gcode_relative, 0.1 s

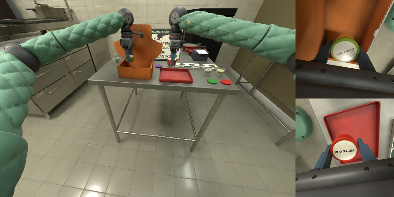R 798 -56 116, 0 0 -100, 100 -1 0, 58. L 837 216 112, 0 0 -100, -100 1 0, 57. Base. Camera 149 12 345, 77 9 -63, 12 -99 0

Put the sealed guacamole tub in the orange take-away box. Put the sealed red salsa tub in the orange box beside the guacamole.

T1 G91 G1 X-0.2 Y-0.5 Z0.2 A0.0 B0.0 C0.0 S55.0
T2 G91 G1 X-0.1 Y-0.4 Z-12.7 A0.0 B0.0 C0.0 S55.0
